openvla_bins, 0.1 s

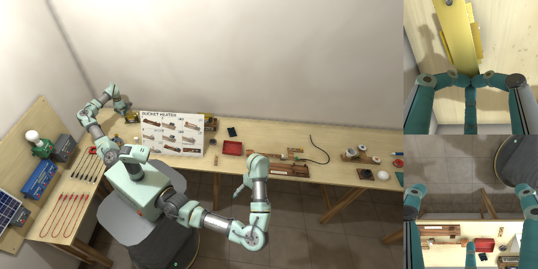R 237 273 1122, 2 64 77, -79 -46 40, 142, tips 0 -82 147, 71 41 147, -71 41 147. L -592 -152 1723, 2 64 77, 37 71 -60, 4, tips 0 10 133, 9 -5 133, -9 -5 133. Base. Camera 1300, -2 -64 -77

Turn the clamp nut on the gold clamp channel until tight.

128 128 128 128 128 128 255 128 128 128 128 128 128 128 128 128 127 128 128 127 100 94 17 128 129 128 130 127 128 126 127 128 128 128 128
